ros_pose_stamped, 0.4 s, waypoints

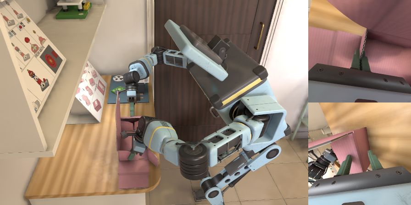R 517 -140 82, 12 72 -68, -11 -67 -73, 48. L 564 98 26, 42 -4 -91, -15 -99 -2, 3. Base. Camera 631 908 915, -18 -79 -58, -98 22 0
right_pose: {position: {x: 0.5165, y: -0.1398, z: 0.0815}, orientation: {x: -0.914, y: 0.075, z: -0.033, w: 0.397}}
right_gripper: {position: 0.0479}
left_pose: {position: {x: 0.5639, y: 0.0985, z: 0.0262}, orientation: {x: 0.974, y: -0.078, z: 0.215, w: 0.004}}
left_gripper: {position: 0.0029}
base: {forward: 0.0000, left: 0.0000, turn_left: 0.000}

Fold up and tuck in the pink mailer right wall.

right_pose: {position: {x: 0.5166, y: -0.1223, z: 0.0886}, orientation: {x: -0.920, y: 0.076, z: -0.029, w: 0.384}}
right_gripper: {position: 0.0510}
left_pose: {position: {x: 0.5635, y: 0.0983, z: 0.0184}, orientation: {x: 0.974, y: -0.083, z: 0.208, w: -0.007}}
left_gripper: {position: 0.0034}
base: {forward: -0.0001, left: 0.0000, turn_left: 0.000}
